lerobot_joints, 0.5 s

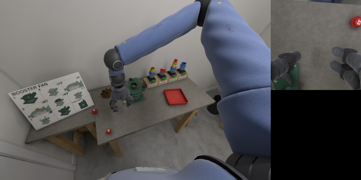R joints 107 19 -111 128 -69 3 95, 540 10 956, 1 0 -100, -20 98 0, 56, tips 0 -40 177, 15 38 178, -15 38 178. Torso joints 720. Base. Camera 136 -17 1536, 68 -11 -73, -16 -99 0
{"j1.pos": 106.7, "j2.pos": 18.7, "j3.pos": -110.6, "j4.pos": 127.7, "j5.pos": -68.9, "j6.pos": 2.8, "j7.pos": 95.5, "grip.pos": 37, "thumb_x.pos": 0.0, "thumb_y.pos": -40.1, "thumb_z.pos": 176.9, "index_x.pos": 15.2, "index_y.pos": 38.4, "index_z.pos": 178.3, "middle_x.pos": -15.2, "middle_y.pos": 38.5, "middle_z.pos": 177.6, "t1.pos": 719.8, "forward.pos": 0.0, "left.pos": 0.0, "turn_left.pos": 0.0}

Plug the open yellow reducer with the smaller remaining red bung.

{"j1.pos": 102.2, "j2.pos": 7.0, "j3.pos": -109.5, "j4.pos": 128.2, "j5.pos": -68.2, "j6.pos": -1.9, "j7.pos": 107.6, "grip.pos": 37, "thumb_x.pos": 0.0, "thumb_y.pos": -39.6, "thumb_z.pos": 176.1, "index_x.pos": 15.2, "index_y.pos": 38.2, "index_z.pos": 178.6, "middle_x.pos": -15.2, "middle_y.pos": 38.8, "middle_z.pos": 177.6, "t1.pos": 719.2, "forward.pos": 0.0, "left.pos": 0.0, "turn_left.pos": 0.0}
